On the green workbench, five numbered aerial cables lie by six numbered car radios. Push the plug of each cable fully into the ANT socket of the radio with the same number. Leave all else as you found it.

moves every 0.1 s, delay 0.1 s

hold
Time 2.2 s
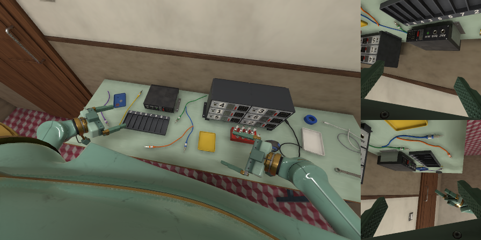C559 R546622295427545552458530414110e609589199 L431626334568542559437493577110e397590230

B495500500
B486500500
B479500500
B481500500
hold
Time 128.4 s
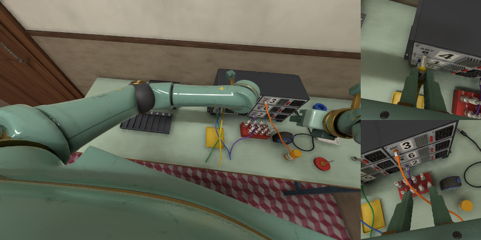C559 R601596311513582556597500477026e634551219 L548615346507582557599500488011e471573315

L500500505
L501499505
L501499507
L501499508
L501499508
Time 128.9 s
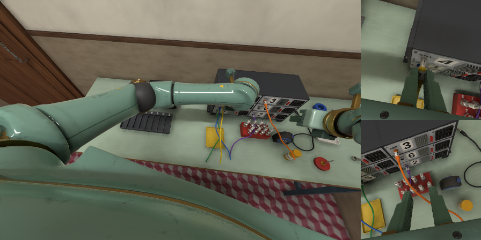C559 R601596311513582556597500477026e634551220 L548615348506582557599501488011e472572315

L501499509
L501499511
L501500513
L501500513e501494503
L501500511
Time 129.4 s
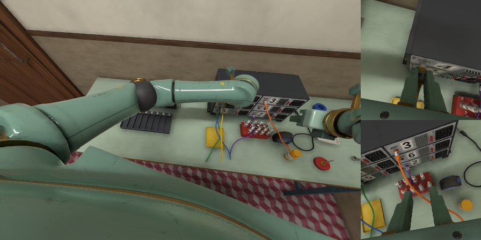C559 R601596311513582556597500477026e634551220 L548615350506583556599501488011e473571316

L501500511
L501499511
L501499511
hold
hold
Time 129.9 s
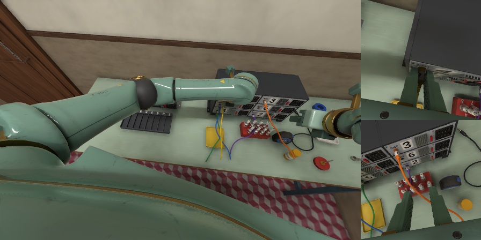C558 R601596311513582556597500477026e634551220 L549615352506583555599501488011e473570317

L500500505
L499500499
L499499498
hold
hold
hold
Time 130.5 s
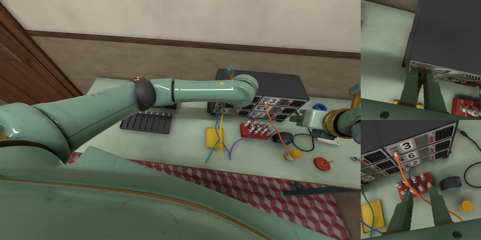C559 R601597311513582556597500477026e634551219 L548615351507582557599500488011e472571316

L500499499500500500500
hold
hold
hold
L500499500
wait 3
L500499499500500500517
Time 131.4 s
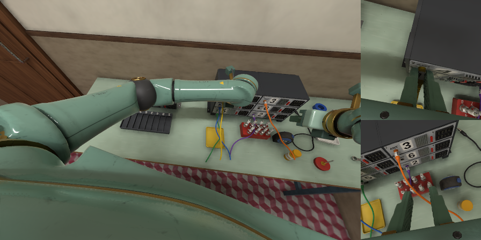C559 R601596311513582556597500477026e634551219 L548615351507582557599500488011e472571316

hold
L500500498
hold
hold
L499496498
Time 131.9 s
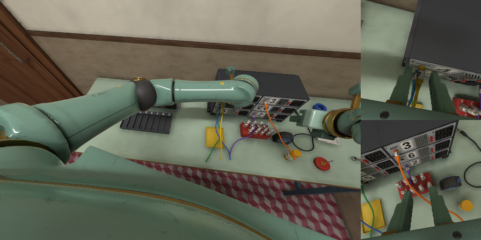C559 R601596311513582556597500477026e634551219 L548615351507582557599500488028e472571316

L499491495
L498482488
L496473479
L487471479
L475474484501502501500
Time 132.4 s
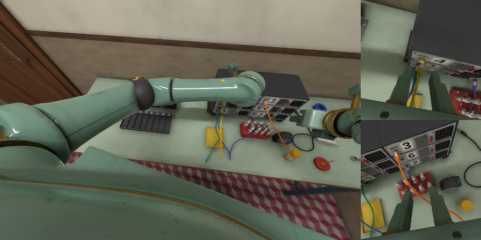C559 R601596311513582556597500477026e634551219 L547607344507582557599500487028e471571316

L460482495500504501500e462501512
L447490506500506500500
L441495512500507500500
L439496513500506501500
L439496513500506501500
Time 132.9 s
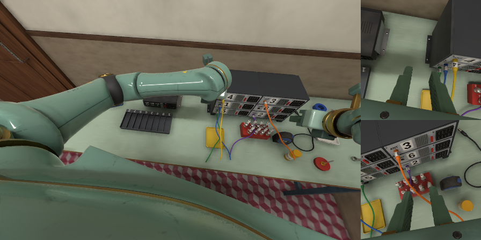C559 R601597311513582556597500477026e634551219 L523600345513582556598500478028e449572321

L440496513500507501500
L439496513500507501500
L439496513500506500500
L440496512499506500500
L441496512499507501500
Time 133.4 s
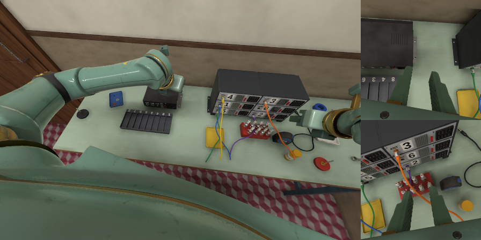C559 R601597311513582556597500477026e634551219 L491598351519582554594500466028e413567317

L448496510500506500500
L459496508500505500500
L475497505
L490499503
L498500501500500500500
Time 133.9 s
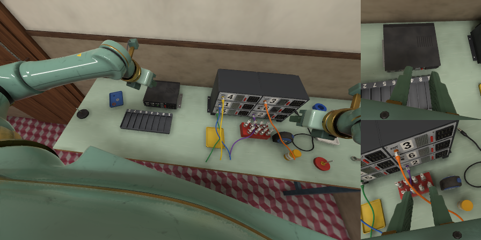C559 R601597311513582556597500477026e634551220 L470596356524582552591500458028e389555305

hold
hold
hold
hold
hold
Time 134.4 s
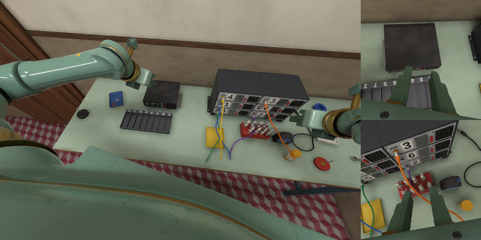C559 R601597311513582556597500477026e634551219 L470596356524582552591500458028e388555304

hold
hold
hold
hold
hold
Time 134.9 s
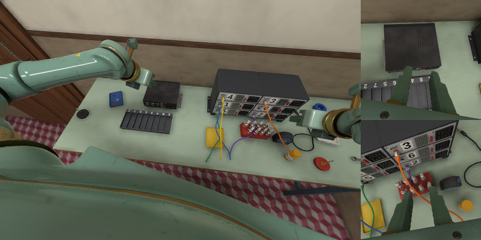C559 R601597311513582556597500477026e634551219 L470596356524582552591500458028e388555304

done
